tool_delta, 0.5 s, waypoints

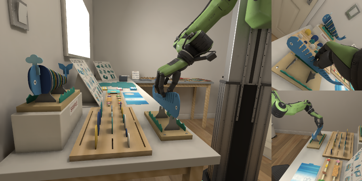R 118 111 550, -7 98 18, -98 -3 -22, 0, tips 16 42 124, 21 55 124, 4 54 123, -10 40 66. Base. Camera 250, 1 18 98, 100 -3 0

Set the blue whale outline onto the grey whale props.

R501486502502501499501t502516493i499492497m501494497r500500500 B500500500
